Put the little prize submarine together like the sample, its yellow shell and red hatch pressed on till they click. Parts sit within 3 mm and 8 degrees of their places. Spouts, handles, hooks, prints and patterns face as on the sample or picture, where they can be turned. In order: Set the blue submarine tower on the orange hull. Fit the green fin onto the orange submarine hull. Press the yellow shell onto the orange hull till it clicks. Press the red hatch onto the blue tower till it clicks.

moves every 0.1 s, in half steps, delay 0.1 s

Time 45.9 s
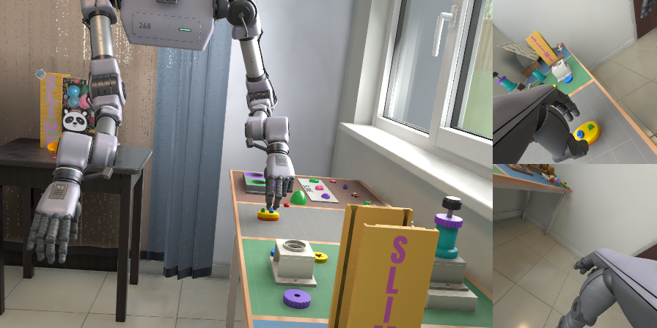C514 R411615486500600500507500400096t515488623i526605624m505606625r484606622l460602603e402539586 L525603567497600499486501599043t515482624i523424626m505424626r489460566l473462559e515541671

hold
Lt500501500i500499500m500501499
Lt500507501i501491501m500510495
Lt500518501i502481501m500523480
Lt500525499i502476499m500529462
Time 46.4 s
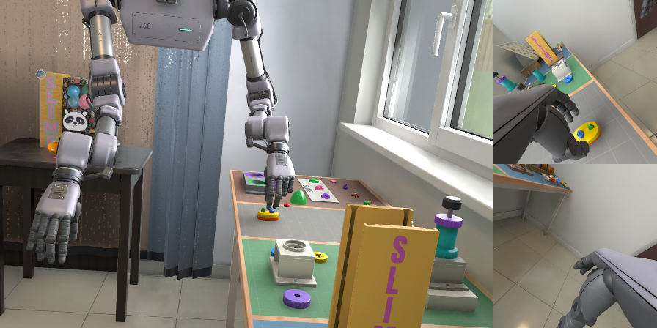C514 R411615486500600500507500400096t515488623i526605624m505606625r484606622l460602603e402539586 L525603567497600499486501599046t515486625i524418627m505432622r489460566l473462559e515541671

Lt500522498i502481498m500519457
Lm500507473
hold
Lm500500497
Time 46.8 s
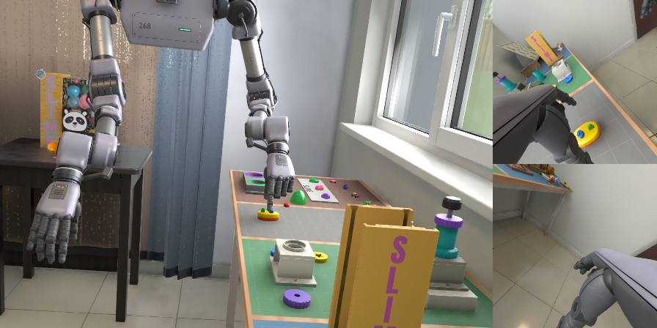C514 R411615486500600500507500400096t515488623i526605624m505606625r484606622l460602603e402539586 L525603567497600499486501599070t515511623i526395625m505456577r489460566l473462559e515541671

hold
L502496506t500494501i499506501
L508486520500496500500t500490501i499509501
L518484540500492500500t500488501i499511501
L532498565501490497500t500489498i499510499
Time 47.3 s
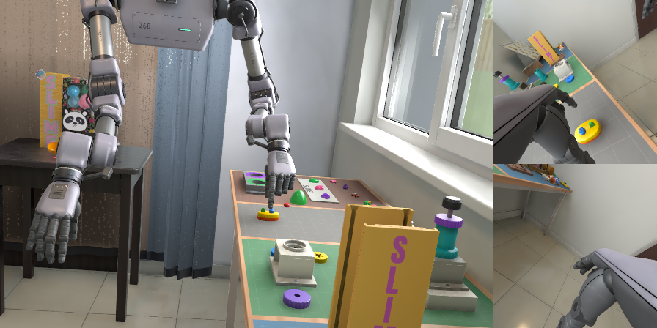C514 R411615486500600500507500400096t515488623i526605624m505606625r484606622l460602603e402539586 L526601570497600498484501599059t515504624i525403626m505456575r489460566l473462559e516539673

L539512583501488497500t500489493i499510495
L542518591501488497500t500490488i499510490
L543520593501488497500t500490486i499509487
L541520587502488499500t500491491i499509489
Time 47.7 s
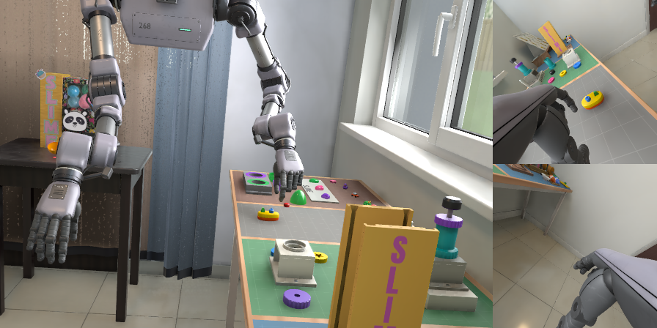C514 R411615486500600500507500400096t515488623i526605624m505606625r484606622l460602603e402539586 L535603588499600499475501597036t515489615i524418618m505456575r489460566l473462559e526526686

L535524577502488499500t500490496i499509494
L526530554501490497500t500490499i499509498
L512532532500494500500t500494500i499505500
L504526511500496500500i499505500
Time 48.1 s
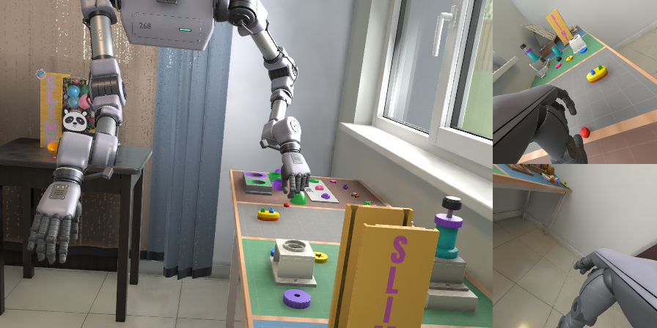C514 R411615486500600500507500400096t515488623i526605624m505606625r484606622l460602603e402539586 L542609603500600500468500595018t515477609i523430610m505456575r489460566l473462559e532515692

L503516501
L502508499
L500504500t500499500
Lt500502499i500501499
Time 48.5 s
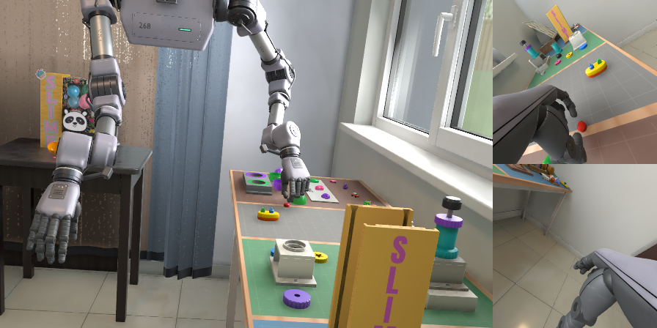C514 R411615486500600500507500400096t515488623i526605624m505606625r484606622l460602603e402539586 L542612604500600500467500594015t515475609i523433610m505456575r489460566l473462559e530517692

Lt501499498i500504498m500500498r500500499l500500499
Lt500499500i500500501m500500499r500500501l500501500
Lt500499500i500501500r500501500
L500502500t499499501i500498501m500500501r500500501l500500501
L500508494t500499500
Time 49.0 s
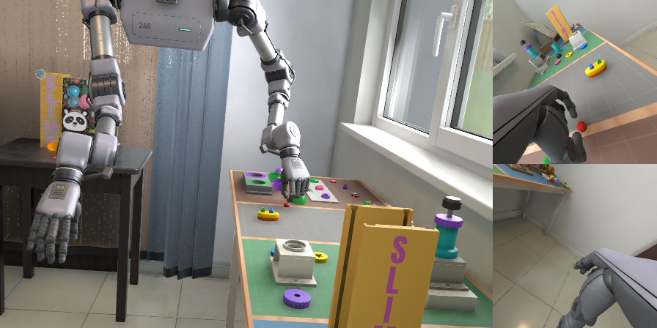C514 R411615486500600500507500400096t515488623i526605624m505606625r484606622l460602603e402539586 L542613603500600500467500594014t516474608i523435609m505456574r489460566l473463559e530518692

L498514490
L499518492
L499518498t500497500i500503500
L501512502t500495500i500505500
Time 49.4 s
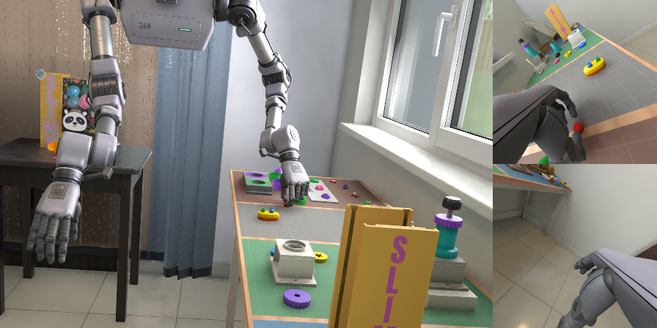C514 R411615486500600500507500400096t515488623i526605624m505606625r484606622l460602603e402539586 L542616602500600500467500594013t516473608i523434610m505456574r489460567l473462560e527521691

L500506500i500505500
Li500505500
Lt500498500i500505500
Lt500502499i500501499r500500499
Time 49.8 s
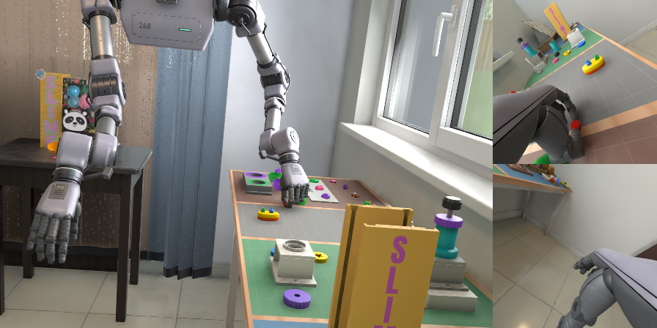C514 R411615486500600500507500400096t515488623i526605624m505606625r484606622l460602603e402539586 L542617602500600500467500594006t515469609i522440610m505456574r489460567l473462560e526522691

Lt501499499i500502498m500500498r500500497l500500498
Lt501497498i500502498m500500497
Lt501495499i500504499m500500497r500500497l500500497
Lt500496499m500500497r500500497
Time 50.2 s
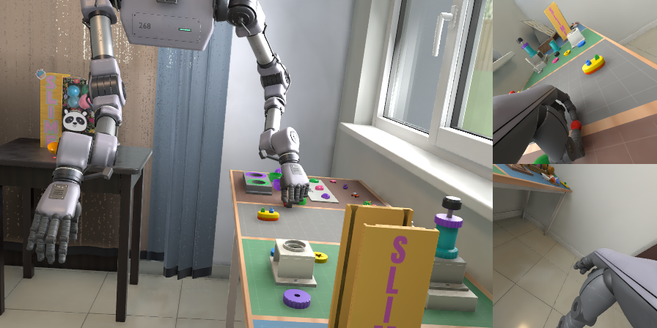C514 R411615486500600500507500400096t515488623i526605624m505606625r484606622l460602603e402539586 L542617602500600500467500594006t516469608i522441609m505456572r489460564l473462558e526522691

Lt500496499m500500497r500500497l500500498
Li499505498m500500497r500500497l500500498
Lm500500497r500500497l500500498
Lt501496499m500500497r500499498l500500498
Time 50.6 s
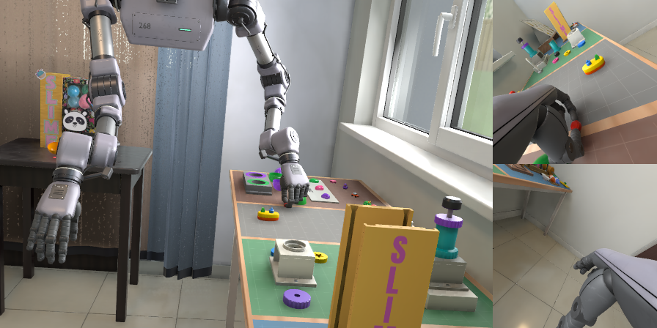C514 R411615486500600500507500400096t515488623i526605624m505606625r484606622l460602603e402539586 L542617602500600500467500594005t515469608i522441610m505456568r489460560l473462555e526522691

hold
L500498500m500499498r500499499l500499498
L500492500
L499482496500498500500
